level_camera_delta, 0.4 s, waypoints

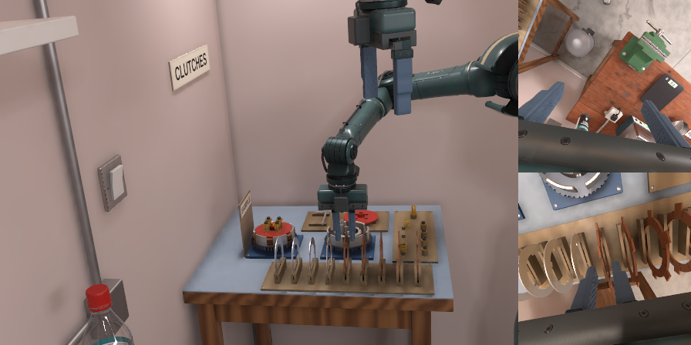R 145 614 1338, 0 100 1, 98 0 -22, 22. L 158 187 850, 0 100 0, 18 0 -98, 110. Base. Camera 724, -3 31 95, 100 9 0

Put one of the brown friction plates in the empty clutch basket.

R500502500499499499478 B500500500
